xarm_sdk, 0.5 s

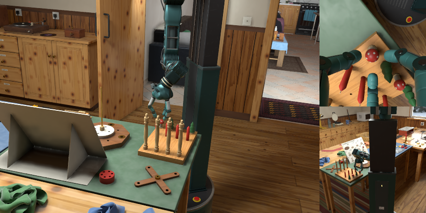R 202 271 870, 0 0 -100, -97 25 0, 42, tips 0 -29 152, 25 15 152, -25 15 153. Base. Camera 657 1611 1502, -29 -88 -38, -95 29 5
arm.set_servo_cartesian([201.9, 271.4, 870.4, 179.9, 0.1, -104.6])
arm.set_gripper_position(241)
arm.move_thumb(0.0, -29.1, 152.4)
arm.move_index(25.5, 14.7, 152.1)
arm.move_middle(-25.4, 14.7, 152.5)
base.move(0.0, 0.0, 0.0)

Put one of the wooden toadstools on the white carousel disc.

arm.set_servo_cartesian([202.1, 273.8, 841.5, 179.9, 0.1, -104.6])
arm.move_thumb(0.0, -29.1, 152.3)
arm.move_index(25.5, 14.8, 152.0)
arm.move_middle(-25.6, 14.5, 152.5)
